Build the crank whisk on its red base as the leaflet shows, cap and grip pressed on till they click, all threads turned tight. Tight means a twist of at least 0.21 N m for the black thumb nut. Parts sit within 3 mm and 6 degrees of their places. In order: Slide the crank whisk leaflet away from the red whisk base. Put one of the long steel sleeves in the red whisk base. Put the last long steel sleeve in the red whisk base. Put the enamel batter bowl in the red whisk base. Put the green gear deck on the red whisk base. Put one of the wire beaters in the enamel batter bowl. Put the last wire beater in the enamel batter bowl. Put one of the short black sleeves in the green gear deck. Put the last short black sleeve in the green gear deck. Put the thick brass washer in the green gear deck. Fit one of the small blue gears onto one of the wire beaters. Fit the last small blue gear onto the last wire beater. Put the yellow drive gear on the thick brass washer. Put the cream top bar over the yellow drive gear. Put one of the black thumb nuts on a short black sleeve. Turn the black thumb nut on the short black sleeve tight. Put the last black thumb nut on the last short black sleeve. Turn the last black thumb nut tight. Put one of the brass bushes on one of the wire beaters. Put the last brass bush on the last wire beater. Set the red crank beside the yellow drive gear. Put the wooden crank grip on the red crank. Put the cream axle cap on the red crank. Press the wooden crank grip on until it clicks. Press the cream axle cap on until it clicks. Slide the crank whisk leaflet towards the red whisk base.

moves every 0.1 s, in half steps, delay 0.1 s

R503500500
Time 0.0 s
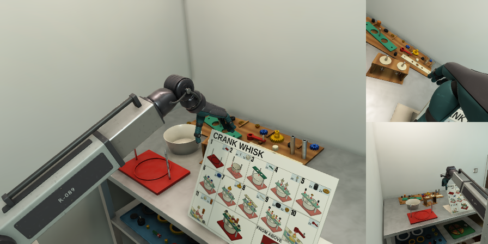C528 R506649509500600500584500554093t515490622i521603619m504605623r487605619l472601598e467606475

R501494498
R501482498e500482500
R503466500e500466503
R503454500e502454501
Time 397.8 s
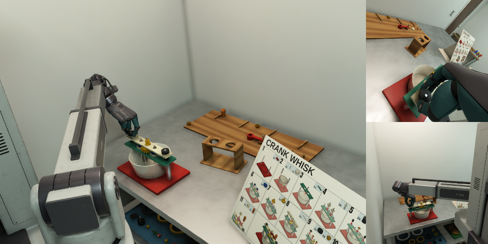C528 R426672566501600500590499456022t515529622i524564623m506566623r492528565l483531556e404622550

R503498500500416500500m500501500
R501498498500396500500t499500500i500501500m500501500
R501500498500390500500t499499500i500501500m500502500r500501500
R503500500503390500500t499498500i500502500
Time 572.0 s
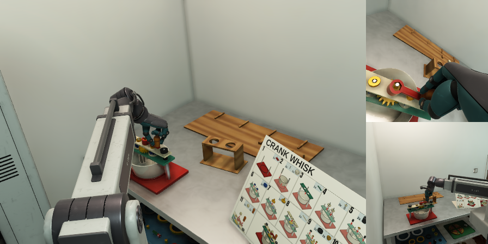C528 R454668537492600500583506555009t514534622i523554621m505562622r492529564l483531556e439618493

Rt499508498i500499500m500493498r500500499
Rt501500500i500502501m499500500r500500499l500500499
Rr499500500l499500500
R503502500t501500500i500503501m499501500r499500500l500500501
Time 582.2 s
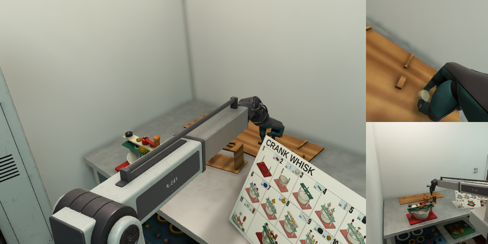C528 R561697567500600500584500555003t515530622i515564622m507532573r492528566l483531557e528644527

R409450503
R409452500m500501498r500501498
R409454500
R408456499
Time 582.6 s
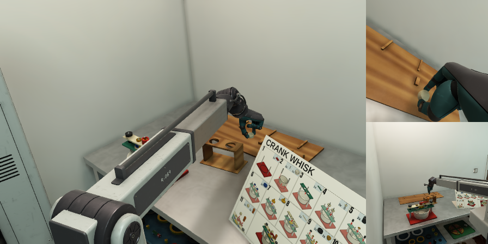C528 R542687568500600500584499555003t515530622i515564622m507532571r492528564l483531556e510634526

R407456496
R407458493
R408462492
R407462491
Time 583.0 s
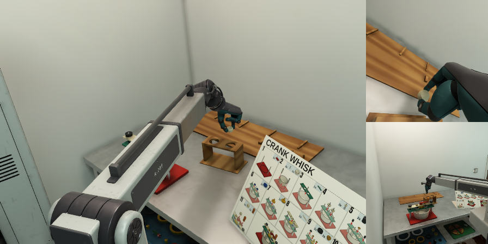C528 R521677567500600500584499555004t515530622i515564622m507533570r492529564l483531556e492626524

R405464489
R406466485
R406470482
R404472481
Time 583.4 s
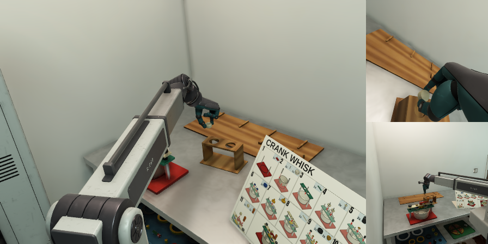C528 R501670565501600500584499555004t515530622i515564622m507533570r492529564l483531556e474620521

R404472478
R404474475
R405478474
R406480472
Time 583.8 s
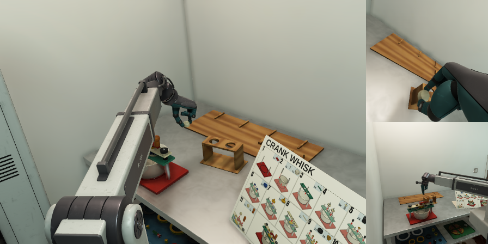C528 R479664560501600500584499555004t515530622i515564622m507533570r492529564l483531556e456615516

R406482469
R406486467
R414488466
R425490469
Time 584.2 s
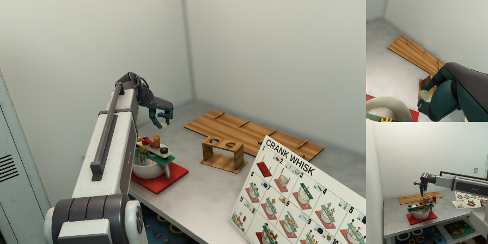C528 R458660553501600500584499555004t515530622i515564622m507533570r492529564l483531556e439612509

R442492476
R463494485
R482496493
R495498496
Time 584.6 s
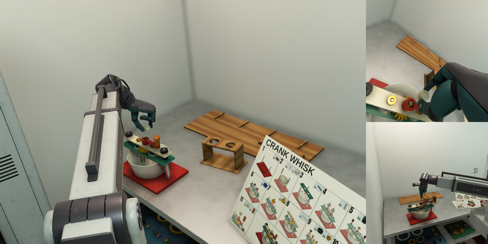C528 R445658548500600500584499555004t515530622i515564622m507533570r492529564l483531556e428611504

hold
hold
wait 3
R504500501
hold
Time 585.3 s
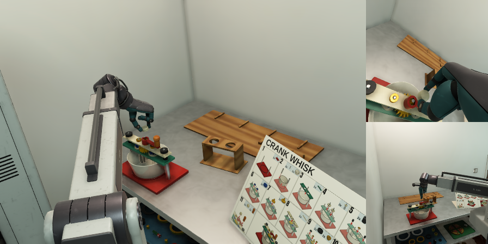C528 R444658547500600500584500555004t515530622i515564622m507533570r492529564l483531556e427610504

hold
hold
R503502500
R501506498
R501510498
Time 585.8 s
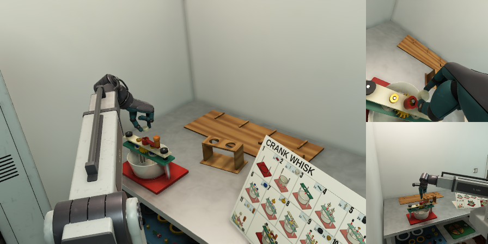C528 R444658548500600500584500555004t515530622i515564622m507533570r492529564l483531556e427611504

R498510499
R498510499
R498510499
R500510500
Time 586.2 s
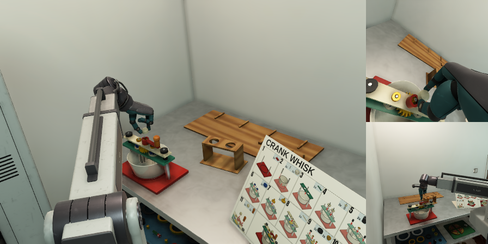C528 R443661547500600500584500555004t515530622i515564622m507533570r492529564l483531556e427613504

R499510502
R500510500
R500510500
R501508498
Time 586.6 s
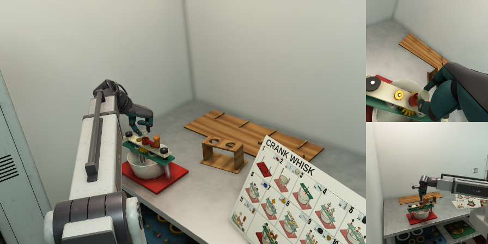C528 R443663548500600500584500555004t515530622i515564622m507533570r492529564l483531556e426615504

R501508498
R503508500
R503508500
hold
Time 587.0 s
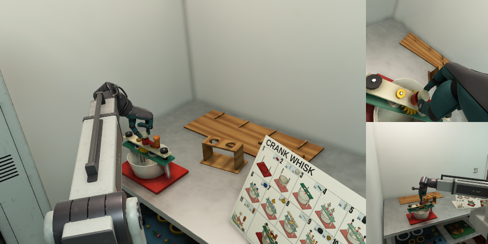C528 R442665547500600500584500555004t515530622i515564622m507533570r492529564l483531556e426616504

R503502500
R503504500
R503506500
R504506498
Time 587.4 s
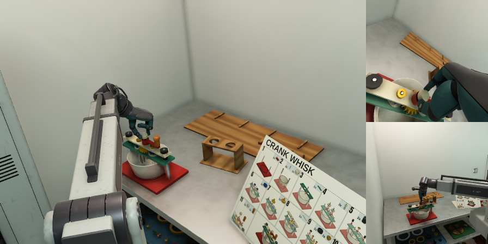C528 R442666548500600500584500555004t515530622i516564622m507533570r492529564l483531556e426617504

R504506498
R504506501
R503506500
hold
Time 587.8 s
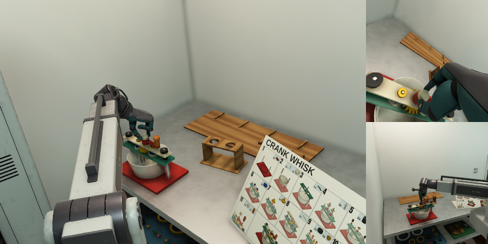C528 R442667548500600500584500555004t516530622i516564622m507533570r492529564l483531556e426618504

hold
R503500500
hold
hold
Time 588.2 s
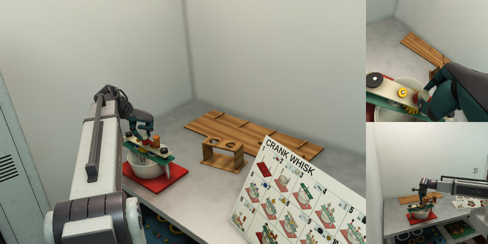C528 R442667548500600500584500555003t516530621i516564622m507533570r492529564l483531556e426618504

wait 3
Rt500506498i501493499
R504500498t500501500i500499500r500500499
Rt500499500i500501500r500500499
Rr499500500
Rt500499500i500501500r499500500
Ri500501500r500500499
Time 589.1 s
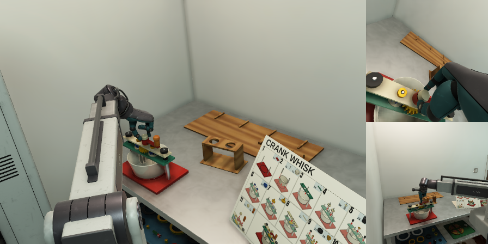C528 R442667547500600500584500555006t516528622i515566623m507533570r492529564l483531556e426618504

Rt500496500i500504500r500500499
Ri500504500
Rt500496500m500500503r500500503l500500502
Ri500503500m500500506l500500504
